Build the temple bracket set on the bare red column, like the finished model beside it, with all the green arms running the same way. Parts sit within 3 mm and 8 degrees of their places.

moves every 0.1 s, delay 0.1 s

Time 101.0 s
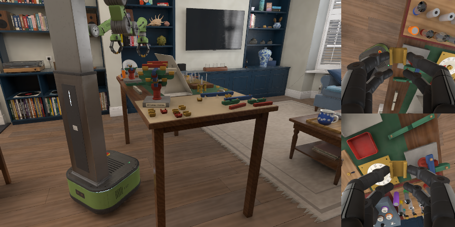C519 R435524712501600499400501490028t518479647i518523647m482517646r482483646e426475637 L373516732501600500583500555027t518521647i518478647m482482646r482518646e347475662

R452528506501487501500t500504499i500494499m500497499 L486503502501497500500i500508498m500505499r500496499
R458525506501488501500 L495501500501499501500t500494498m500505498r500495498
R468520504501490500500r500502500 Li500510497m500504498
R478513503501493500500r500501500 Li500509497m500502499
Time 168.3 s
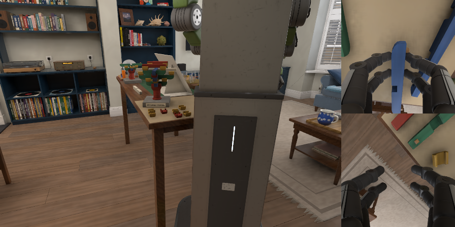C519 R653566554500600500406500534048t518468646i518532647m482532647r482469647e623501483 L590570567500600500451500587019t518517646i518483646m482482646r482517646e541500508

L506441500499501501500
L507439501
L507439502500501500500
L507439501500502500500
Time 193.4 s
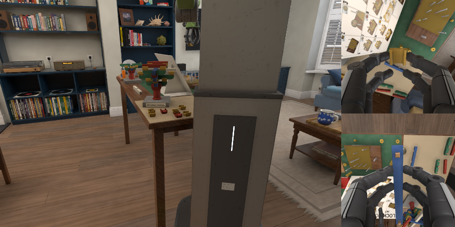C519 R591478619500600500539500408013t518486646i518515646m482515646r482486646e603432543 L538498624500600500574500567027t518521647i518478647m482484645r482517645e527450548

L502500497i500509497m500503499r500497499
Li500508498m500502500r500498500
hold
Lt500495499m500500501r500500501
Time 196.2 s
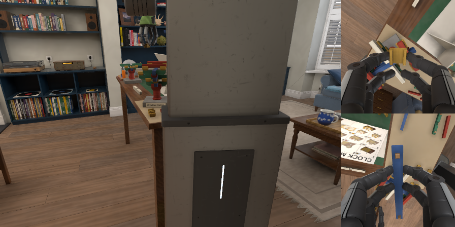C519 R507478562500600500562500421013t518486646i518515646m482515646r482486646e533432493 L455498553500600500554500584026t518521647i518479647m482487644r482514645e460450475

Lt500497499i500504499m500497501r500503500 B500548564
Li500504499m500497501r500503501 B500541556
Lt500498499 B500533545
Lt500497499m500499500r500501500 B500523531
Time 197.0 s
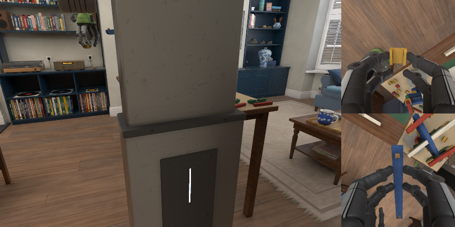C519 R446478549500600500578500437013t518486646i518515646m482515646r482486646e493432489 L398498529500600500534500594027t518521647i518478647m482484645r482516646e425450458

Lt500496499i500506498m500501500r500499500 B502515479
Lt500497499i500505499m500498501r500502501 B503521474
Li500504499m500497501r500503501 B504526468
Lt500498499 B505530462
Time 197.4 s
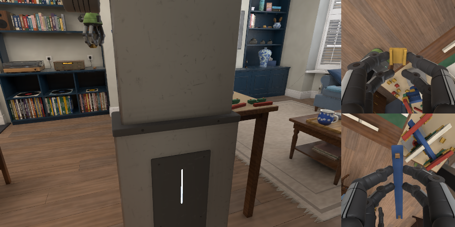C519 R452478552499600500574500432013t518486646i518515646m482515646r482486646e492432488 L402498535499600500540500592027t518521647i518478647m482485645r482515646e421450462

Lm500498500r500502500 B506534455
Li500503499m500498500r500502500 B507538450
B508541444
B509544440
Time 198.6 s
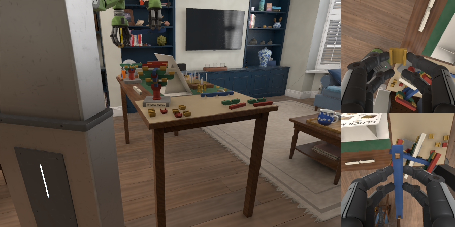C519 R484478558500600500525500403013t518486646i518515646m482515646r482486646e484432482 L434498571500600500584500555027t518521647i518478647m482485645r482516645e411450500

Lt500497499 B513562417
Lt500496499i500506499m500501500r500499500 B514562418
Lm500501500r500499500 B514562418
Lt500497499i500505499m500500499r500500499 B513561419
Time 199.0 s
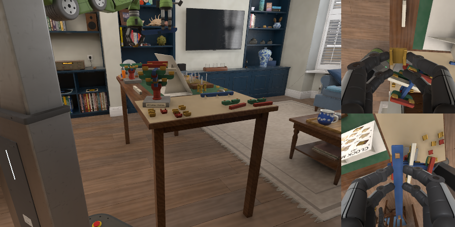C519 R499477555500600500500500400013t518486646i518515646m482515646r482486646e480432481 L453498580500600500595500532027t518521647i518478647m482484646r482517646e414450517

Lm500499500r500501500 B512560420
Li500504498m500498500r500502500 B512558423
Li500504499 B512556425
Lt500496499i500505498m500501500r500499500 B511553429
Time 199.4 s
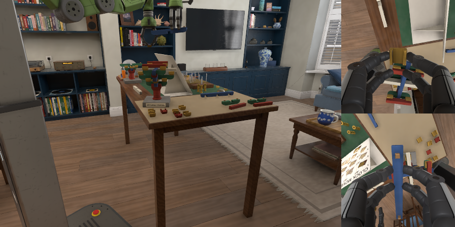C519 R512478548500600500476500403013t518486646i518515646m482515646r482486646e476432481 L474498584500600500600500509027t518521647i518478647m482483646r482517646e421450531

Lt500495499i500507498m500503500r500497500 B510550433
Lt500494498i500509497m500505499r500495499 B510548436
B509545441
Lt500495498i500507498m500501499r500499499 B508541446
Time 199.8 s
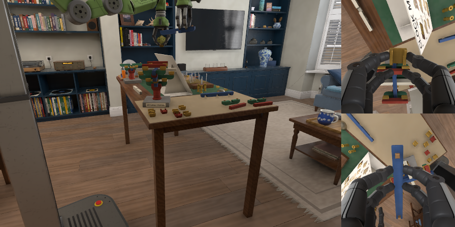C519 R522478540500600500457500410013t518486646i518515646m482515646r482486646e473432482 L491498583500600500599500489026t518520647i518479647m482486645r482515645e428450542

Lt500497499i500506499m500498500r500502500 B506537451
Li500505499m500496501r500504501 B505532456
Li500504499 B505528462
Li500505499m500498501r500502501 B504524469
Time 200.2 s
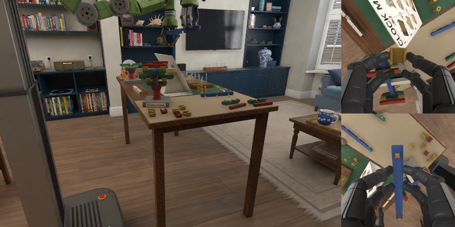C519 R528478534500600500445500417013t518486646i518515646m482515646r482486646e471432482 L503498580500600500597500475027t518521647i518478647m482485645r482516645e435450548

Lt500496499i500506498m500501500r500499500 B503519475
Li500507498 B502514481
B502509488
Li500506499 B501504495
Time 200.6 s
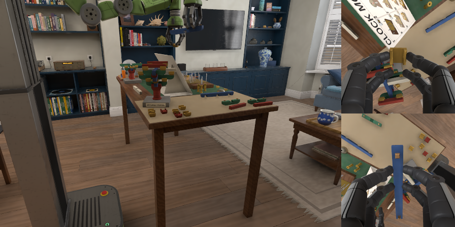C519 R530478530500600500439500421013t518486646i518515646m482515646r482486646e471432483 L509498578500600500595500468027t518521647i518478647m482485646r482516646e438450550

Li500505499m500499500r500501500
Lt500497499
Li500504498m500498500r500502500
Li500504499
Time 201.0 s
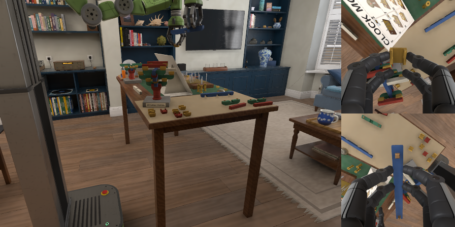C519 R531478530500600500438500421013t518486646i518515646m482515646r482486646e471432483 L510498578500600500595500467027t518521647i518478647m482484646r482516646e438450551

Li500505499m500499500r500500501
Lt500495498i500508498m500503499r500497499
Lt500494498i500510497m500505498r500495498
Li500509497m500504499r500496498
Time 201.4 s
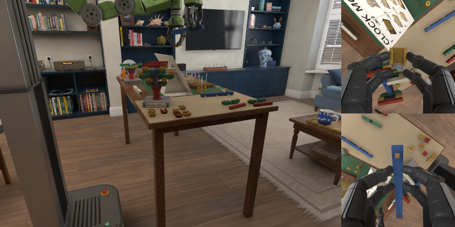C519 R531478530500600500439500421013t518486646i518515646m482515646r482486646e471432483 L510498578500600500595500467027t518521647i518478647m482484645r482516646e438450551

hold
Li500508498
Lt500495499r500501501 B502502502
Li500507498m500499500 B506505508
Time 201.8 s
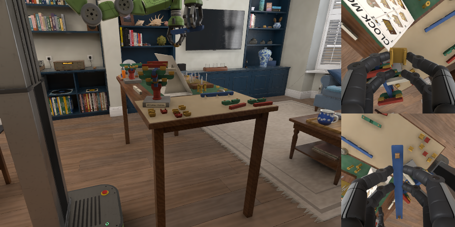C519 R531478530500600500439500421013t518486646i518515646m482515646r482486646e471432483 L510498578500600500595500468026t518520646i518479647m482487644r482513644e438450551

Lm500499501 B512510514
Lt500496499i500506499m500498501r500502501 B518514520
Lt500497499i500505499m500497501r500502501 B523519526
Li500504499m500497501r500503501 B527523532
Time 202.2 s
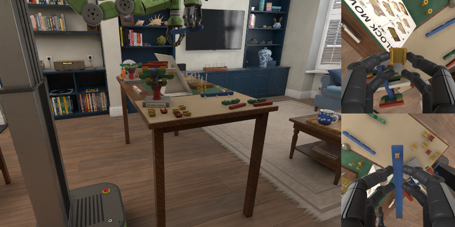C519 R531477542500600501442500418013t518486646i518515646m482515646r482486646e475432497 L508498590500600501596500472027t518521647i518478647m482486645r482515645e438450563

Li500504499m500497501 B532527537
Lt500498499i500503499r500502500 B535530541
Lm500498500r500502500 B538534546
B540536549
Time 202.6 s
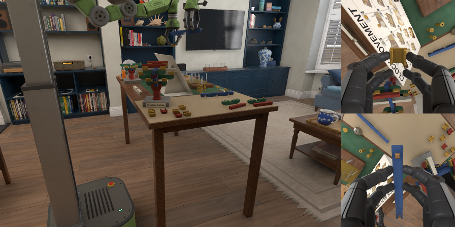C519 R531478578500600500452500412013t518486646i518515646m482515646r482486646e480432527 L503498622500600500599500483027t518521647i518478647m482483646r482517646e436450588

Lt500496499i500506498m500502499r500498499 B543538552
Lt500493498i500510497m500506498r500494498 B545540553
Lt500491498i500512497m500508498r500492498 B546541554
Li500512497 B546541555
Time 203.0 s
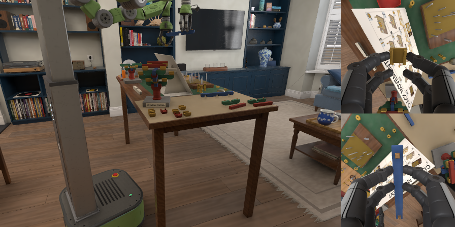C519 R525478618500600500465500406013t518486646i518515646m482515646r482486646e481432556 L491498658500600500600500497027t518521647i518479647m482484645r482516645e430450611

Lt500493498i500510497m500502499r500498499 B546540556
Lt500495499i500508498m500498501r500502501 B545540554
Lt500496499i500506498m500496501r500504501 B544539552
Lt500497499i500505499m500495502r500505502 B541536549
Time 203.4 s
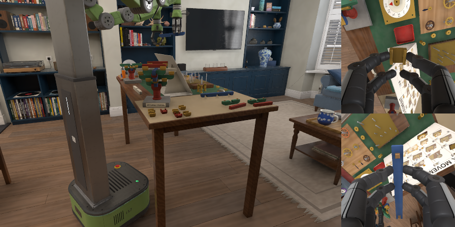C519 R508478672500600500483500402013t518486646i518515646m482515646r482486646e476432607 L467498705500600500599500516026t518520647i518479647m482488644r482512644e414450650

Lt500497499i500504499m500496501r500504501 B539534547
Lm500496501r500504501 B536531543
Lt500498499i500504499 B532528539
Li500503499 B528524534
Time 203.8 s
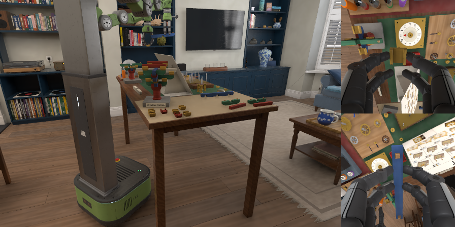C519 R489478709500600500496500400013t518486646i518515646m482515646r482486646e467432638 L444498735500600500596500529027t518521647i518478647m482484646r482517646e400450673

B524520528
Lt500497499i500504499 B519516522
Lt500495499i500507498m500503500r500497500 B513512516
Lm500504499r500496499 B508507509
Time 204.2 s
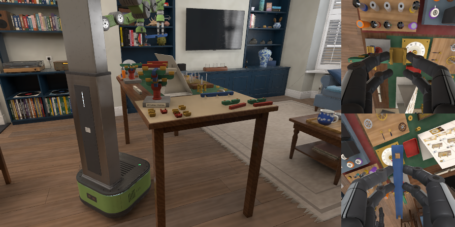C519 R476478728500600500504500400013t518486646i518515646m482515646r482486646e460432654 L429498751500600500593500536027t518521647i518478647m482483646r482518646e391450684

Li500508498
Li500507498m500501500r500499500
Lt500496498i500505498m500498500r500502500
Lt500497499i500504499m500497501r500503501
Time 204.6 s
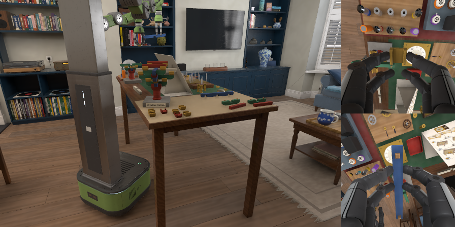C519 R474478730500600500505500400013t518486646i518515646m482515646r482486646e460432655 L427498753500600500593500537027t518521647i518479647m482486645r482515645e391450685

hold
Li500504499
hold
hold
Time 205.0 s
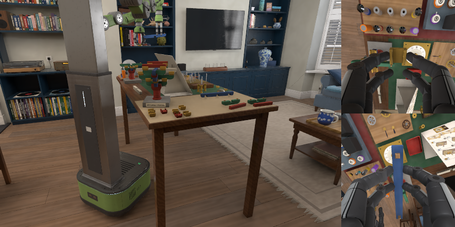C519 R475478730500600500505500400013t518486646i518515646m482515646r482486646e460432655 L427498753500600500593500537027t518521647i518478647m482483646r482517646e391450685

Lt500498499m500499500r500501500
hold
R498501495500501500500 L498499496i500503499
R491508493500506500500 L487501495500497500500t500496499i500505499m500501500r500499500
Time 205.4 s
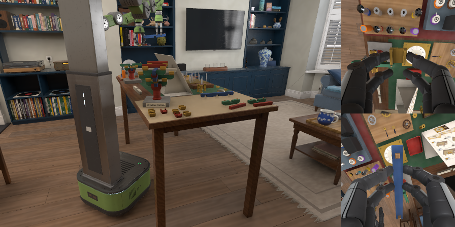C519 R474478730500600500505500400013t518486646i518515646m482515646r482486646e460432655 L427498753500600500593500537027t518521647i518478647m482483646r482518646e391450685

R481517490500512500500 L473503494500494500500t500494499i500508498m500504499r500496499
R469526486500518500500 L458505491500492500500t500493498i500510497m500506498r500494498
R462532483500523500500 L448506488500490500500m500504498
R458536481500525499500 L443507486500488500500t500495499i500508498m500501500r500499500
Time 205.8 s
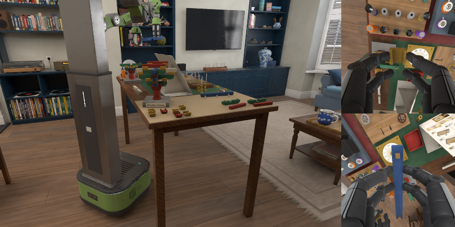C519 R465487727500600500484500401013t518486646i518515646m482515646r482486646e453447651 L414500751500600500589500546026t518520647i518478647m482487645r482514645e381456680

R457537481500526499500 L441507486500488500500t500496499i500506498m500498501r500503501
R458538481500526500500 L441507487499488501500t500497499i500505498m500496501r500504501
R459539482500527501500 L442508487499488501500t500497499i500504499m500496501r500504501
R459539482499527501500 L444508488499488501500
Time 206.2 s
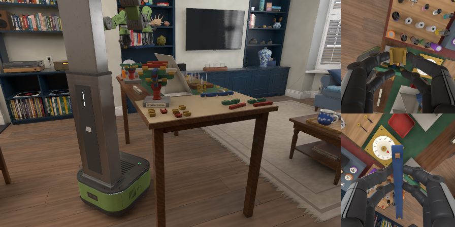C519 R446503720501600500447501415013t518486646i518515646m482515646r482486646e444466645 L388503747500600500579499561027t518521647i518478647m482485645r482516645e368462673

R459538482499526500500 L445507488499488501500i500503500m500498501r500502501
R458537482500526500500 L450506489500489501500t500498499i500504499
R459536482500526501500 L459505490500491500500
R465531484500523501500 L470504492500494500500
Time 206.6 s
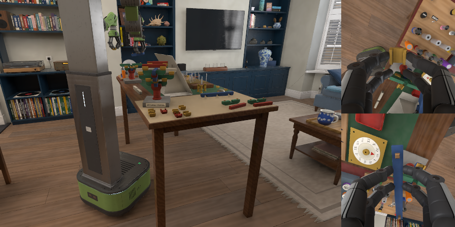C519 R427520714501600499419501442013t518486646i518515646m482515646r482486646e435480639 L365507743500600500568500574027t518521647i518478647m482483646r482518646e360465668

R472526486500519501500 L481502494500496501500
R479519490501514501500 L492501496t500496499i500506498m500502499r500498499
R486513493500510500500 L499499498t500495499i500507498m500503499r500497499
R494505496500505500500
